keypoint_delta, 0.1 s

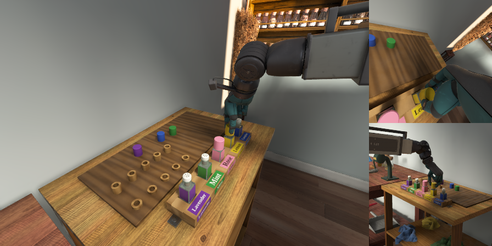R 145 270 488, -1 99 -15, 8 15 99, 22, tips 15 25 122, 24 63 123, 6 62 122, -8 29 64, -17 31 56. Camera 367, -1 46 89, 100 2 0

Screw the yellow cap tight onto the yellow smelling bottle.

R508501496475502523497497486t501514496i499495499m499492497r500500498l501499501
